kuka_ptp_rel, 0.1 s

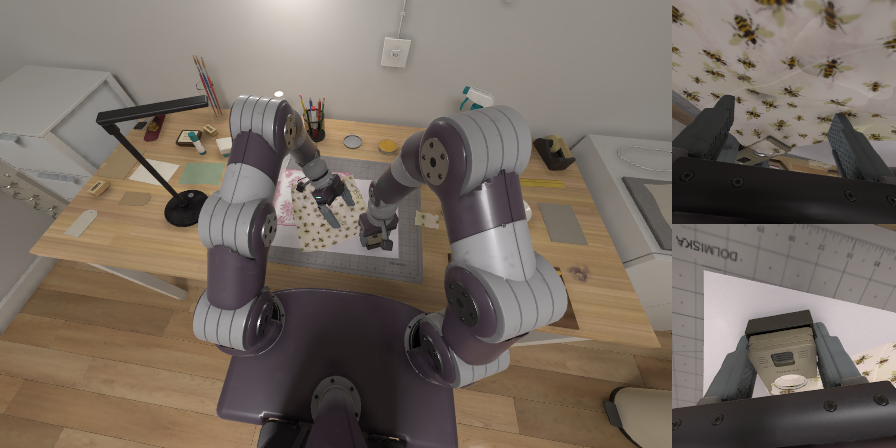R joints -24 17 28 112 0 23 0, 347 -62 30, -2 -1 -100, -40 92 0, 56. L joints -5 46 10 94 40 55 -135, 426 39 28, -30 -51 -81, 93 -36 -11, 94. Torso joints 580. Base. Camera 8 9 689, 49 6 -87, 13 -99 0

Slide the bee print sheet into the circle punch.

R: PTP_REL {A1 -0.03, A2 -0.03, A3 0.14, A4 0.02, A5 -0.36, A6 -0.56, A7 0.37}
R: GRIP(45.9)
